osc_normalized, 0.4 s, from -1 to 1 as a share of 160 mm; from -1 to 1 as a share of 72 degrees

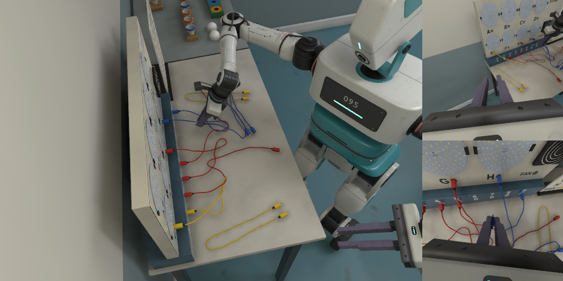R 412 -424 140, 30 -34 -89, -73 -68 1, 12. L 464 227 307, 56 -66 -50, -76 -64 0, 24. Base. Camera 829 247 1087, -33 -49 -81, -76 65 -8

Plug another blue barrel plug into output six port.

[0.414, 0.063, -0.399, -0.056, -0.071, 0.205, 1.00, 0.000, 0.000, 0.000, 0.000, 0.000, 0.000, 0.62, 0.000, 0.000, 0.000]
